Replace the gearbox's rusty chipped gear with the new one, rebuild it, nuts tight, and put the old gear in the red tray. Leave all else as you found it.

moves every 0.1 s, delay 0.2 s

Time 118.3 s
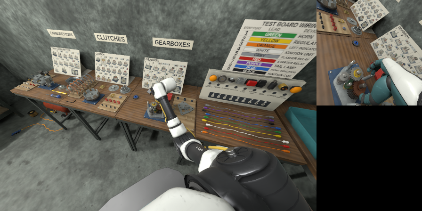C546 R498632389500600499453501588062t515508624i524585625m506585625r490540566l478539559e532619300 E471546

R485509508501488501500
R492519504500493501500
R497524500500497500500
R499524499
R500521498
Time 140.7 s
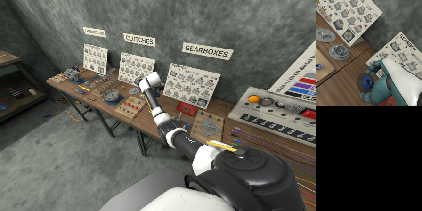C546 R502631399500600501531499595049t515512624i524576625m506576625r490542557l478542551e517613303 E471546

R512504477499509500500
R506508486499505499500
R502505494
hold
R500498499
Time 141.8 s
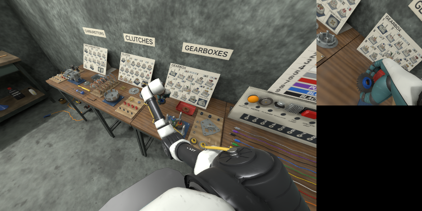C547 R508635388501600499544500590049t515512624i524576625m506576625r490543556l478542550e519619294 E471546

B456525453
Rt503531494m499486496 B455525453
B461521459
B473514471
B487507485
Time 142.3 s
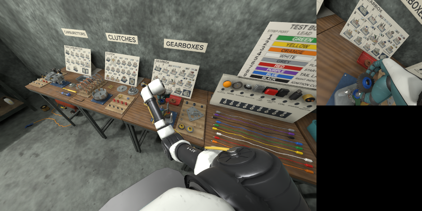C546 R508633389500600501544499590049t515512625i524576625m506576625r490543556l478542550e518619300 E471546

hold
hold
hold
hold
hold
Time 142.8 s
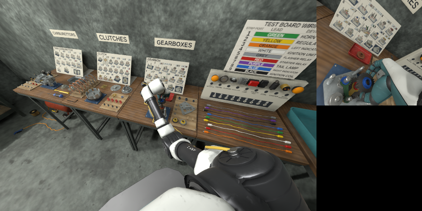C547 R509635388501600499544500590049t516512625i524576625m505576625r490543556l478542550e520619296 E471546

hold
hold
hold
hold
hold
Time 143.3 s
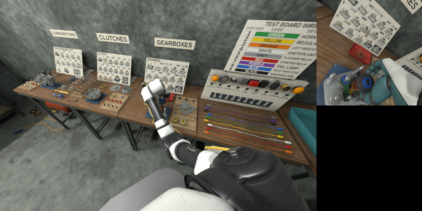C546 R508634389501600500544500590049t516512625i524576625m505576625r490543556l478542550e519619297 E471546

R500498498
R500500498
R500502498
R500503499
R500504500
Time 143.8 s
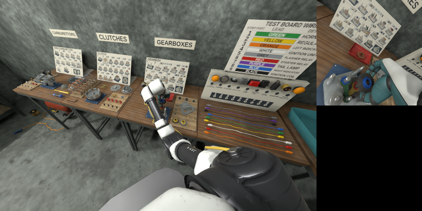C546 R508635389501600500544500590049t516512625i524576625m505576625r490543556l478542550e519619297 E471546

R500504499
R500503499
R500503499
R500503499
R500503499501501501500t501531493m500486495
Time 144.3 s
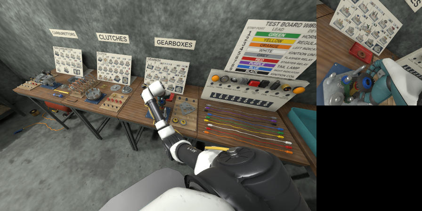C546 R509638389501600500544500590049t516512625i524576625m505576625r490543556l478542550e520620296 E471546

R500503499
R500503498500500500500
R500503498
R500503499
R500503499
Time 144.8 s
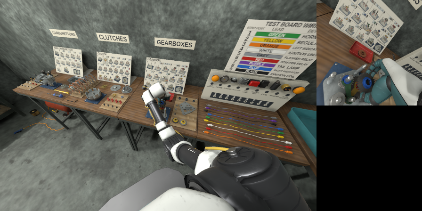C546 R509641389500600500545500590049t515512624i524576625m506576625r490543556l478542550e521621295 E471546

R500503499
R499503498
R499503498
R499503499
R500503499
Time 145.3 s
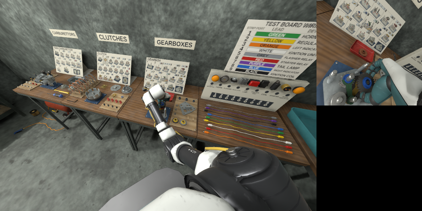C546 R509644389500600500544500590049t515512624i524576625m506576625r490543556l478542550e521621294 E471546

R500503499
R500503498
R500503498
R499503498
R499503499
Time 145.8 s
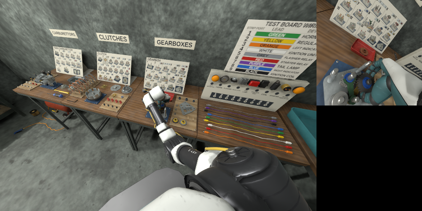C546 R509647389500600500545500590049t515512624i524576625m506576625r490543556l478542550e521622293 E471546

R499503499
R500503499
R500503498
R500503498
R499503499
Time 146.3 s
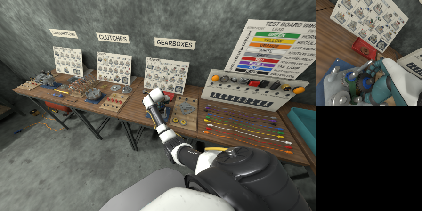C546 R509650389500600500544500590049t515512624i524576625m506576625r490543556l478542550e522622293 E471546

R499503499
hold
hold
hold
Rt501519498i499490499m500491498
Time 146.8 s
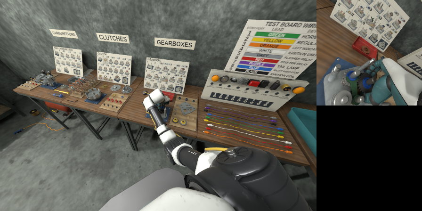C546 R509651390500600500545500590050t515512624i524577626m506576625r490543556l478542550e522622293 E471546

Rt500503500i500498500m500498500
R500499498t500498500i500502500m500502500
R500497498t500497500i500504500m500504500
R500489498t500494500i500509500m500508500r500499501l500499501
R500479499t500496500m500508500r500499502l501497503
R499472499t500499500i500505500m500505500r500498506l500498504
R500469498t500502500r500499504l501498506
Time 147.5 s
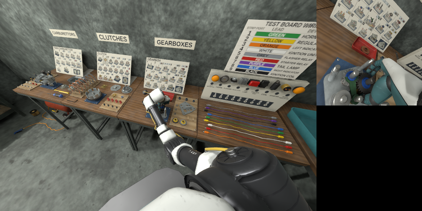C546 R509648389500600500545500590063t515506624i524585626m506584625r490542557l478541551e522622293 E471546

R506465494500499500500i499500500m501500500r500499506
R514463488500498500500r500499505l501499504
R526473478500496500500
R537488470500494500500i500499500l500500502
R544497466500493500500r500500501
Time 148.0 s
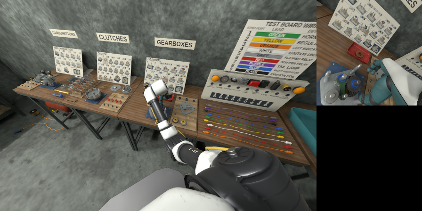C546 R517632383500600500541500591063t515508624i523586626m507586625r490540565l479539558e526622295 E471546

R545499465500492500500
R543505467499493500500
R540514470499494500500
R533528478500496500500
R527540485
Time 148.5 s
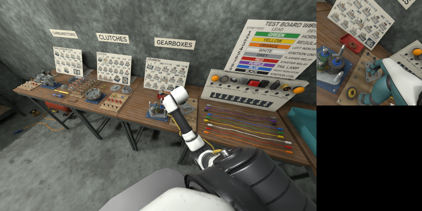C546 R537635369500600501530500595063t515508624i524585626m507586625r490540566l479539559e562625283 E471546

R521544491
R517541494
R513532496
R509521497
R504510498
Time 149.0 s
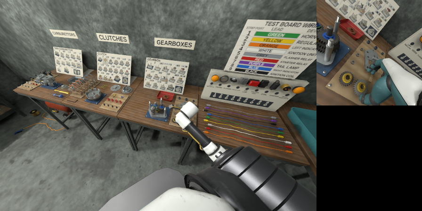C546 R548656363500600500529500596063t515508624i524585626m507586625r490540566l479539559e579622270 E471546

hold
hold
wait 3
R498499501
hold
hold
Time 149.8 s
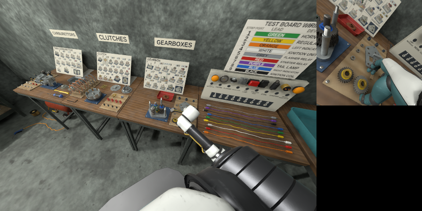C546 R549658363500600501529499596063t515508624i524585626m507586625r490540566l479539559e580622269 E471546

hold
R499508499499499499500
R499516498
R498519498
R499517499
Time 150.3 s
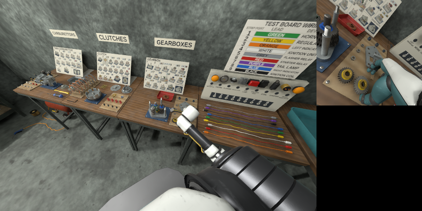C546 R549661363500600500528500596063t515508624i524585626m507586625r490540566l479539559e578623268 E471546

R499510499
R499503500
hold
Rt500501500
Ri501501500
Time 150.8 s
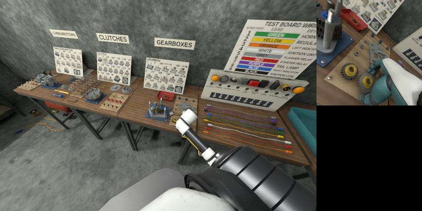C546 R549666363500600500528500596062t515508624i523585626m507585625r490540566l479539559e576625267 E471546

Rt500505500i500496500m500495500
hold
hold
Rt500505500i500495500m500495500
Rm500495500
Rt501505500m500495500
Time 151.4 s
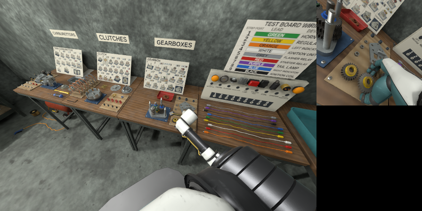C546 R549666363500600500528500596057t514510624i523583626m507580625r490540566l479539559e576625267 E471546

Ri500495500m499500500
Rt501505500m500501500
Ri500495500
Rt501500500i500495500
Ri500495500
Ri500494500
hold
Ri500494500
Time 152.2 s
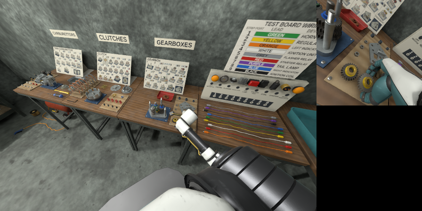C546 R549666364501600501528499596051t515511624i524576626m507578625r490540566l479539559e576625266 E471546

Ri500493499
Rt500501500i500497499
Rt500512499i499493499m500495499r500500499l500500499
Rt501523497i498489498m499490498r500500497l501500497
Rt502531494i498484497m499486497
Rr500500497
R500496499t503530493i498482496m500487496r500500497l501501497
R500487499m500487496
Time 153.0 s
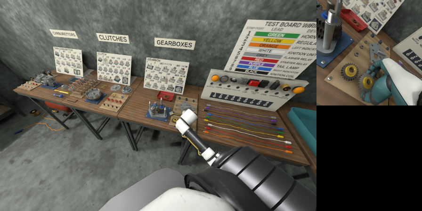C546 R549666363500600500528500596046t515515624i524575626m506575625r490540563l479539557e576625267 E471546

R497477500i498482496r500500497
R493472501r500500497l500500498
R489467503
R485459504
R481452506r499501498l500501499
